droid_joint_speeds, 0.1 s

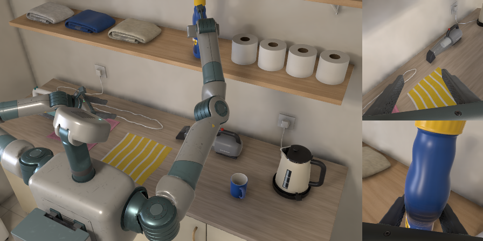R joints 99 -1 -41 42 -126 67 2, 928 50 662, 73 47 -50, 54 -84 -1, 59. L joints 81 85 -76 136 -120 48 26, 576 347 382, 76 -31 -58, -50 -84 -21, 89. Torso joints 857. Camera -456 -631 1402, 68 39 -63, 47 -88 -4

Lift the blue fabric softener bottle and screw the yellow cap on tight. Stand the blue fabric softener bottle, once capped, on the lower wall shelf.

[0.00, 0.00, 0.00, 0.00, 0.00, 0.00, 0.00, 0.62, 0.00, 0.00, 0.00, 0.00, 0.00, 0.00, 0.00, 0.30, 0.000]
